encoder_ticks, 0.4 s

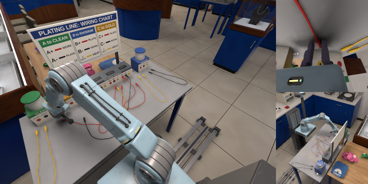R joints -15 55 9 90 -14 24 -15, 637 235 15, 22 16 -96, -59 81 0, 22. Torso joints 546. Base. Camera 1 132 714, 52 -45 -73, -65 -76 0
1878,2673,2154,3070,1886,2319,1873,22,546,0,0,2048

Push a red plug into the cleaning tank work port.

1878,2674,2154,3070,1886,2320,1873,0,546,0,0,2048
